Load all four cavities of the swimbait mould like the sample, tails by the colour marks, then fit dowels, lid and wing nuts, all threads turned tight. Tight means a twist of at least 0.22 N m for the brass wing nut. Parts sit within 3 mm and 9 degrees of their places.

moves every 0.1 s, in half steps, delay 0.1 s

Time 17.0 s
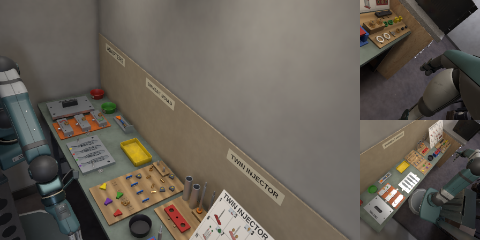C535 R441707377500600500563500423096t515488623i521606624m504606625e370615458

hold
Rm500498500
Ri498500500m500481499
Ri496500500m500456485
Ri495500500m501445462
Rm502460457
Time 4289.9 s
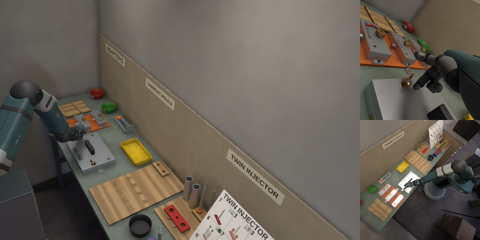C535 R394754550500595530523470593000t552587590i515557627m506544575e383637463

Rt478458489
Rt479459490
R498500500t479459490
Rt477458489i496497498
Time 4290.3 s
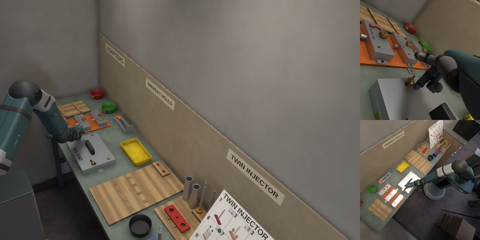C535 R392754549500595530522470593000t552587590i515557627m506544575e383636463

Rt479459490
Rt479459490i496496498
Rt478458489i496495498
Rt479459490i496494498
R493500497500498500500t479460490i496497498
R487500497t477458489
R487500499500498500500t478458489i496496498
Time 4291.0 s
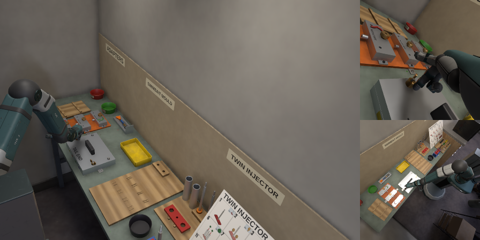C535 R391755548499595530522471593000t552587590i515557627m506544575e382636463

R490498500t479460490
R490498502t479459490i496494498
Rt479459490i496493497
R493500504t479459489i496492497
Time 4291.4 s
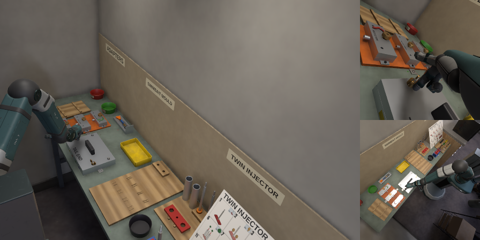C535 R391754548499595530521471593000t552587590i516555626m506544575e382636463

R497498503t478458489i496491497
R507486505t479460490i498488495
R514476509502502500500t479459490i498489496
R502474520500500500500t477458489i496493497
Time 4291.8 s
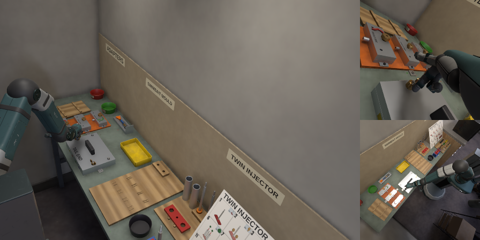C535 R391752549500595531521470593000t552587590i517550625m506544575e382635462

R482480528500496500500t477458489i495499499
R473498534500494500500t479459490i495498499
R476514532500496500500t479460490
R493526524t477458489i495497499
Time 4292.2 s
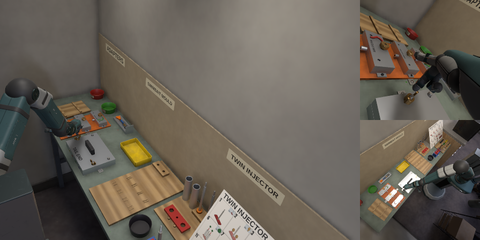C535 R387751555499595530519470594000t552587590i516555627m506544575e380636463

R509526514t479460490i495497499
R516516501500502500500t479460490
R515504493500504500500t478458489
R514500489t479459490
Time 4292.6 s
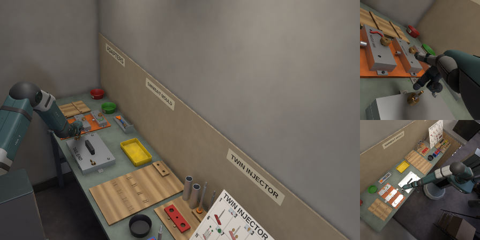C535 R390754557499595530520471593000t552587590i516557627m506544575e381639465

R514500491502502500500t479460490
R514500491500502500500t478458489i496495498
R514500491500504500500t478458489i496494498
Rt479459490i496493498
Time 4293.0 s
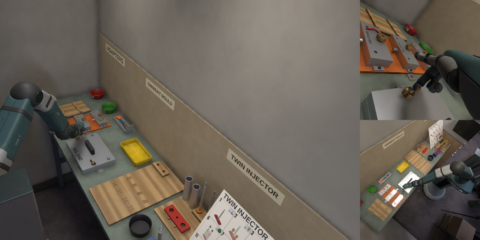C535 R392754555500595530522470593000t552587590i516556627m506544575e382639465

R503500497t479459490i497492497
R502500498500500500500t478457489
Rt479459490i497491496
Rt479459490i497490496
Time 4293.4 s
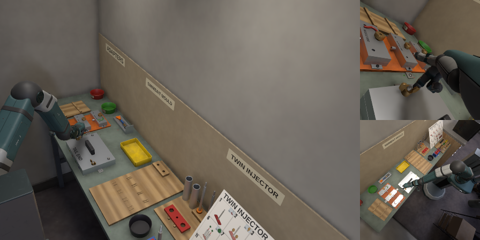C535 R393755554500595531522470593000t552587590i516555626m506544575e383639464

R499498496t478457489i497489496
R497498488t479459490i497489496
R498498482t480459489
R498500480t478457489i498488496
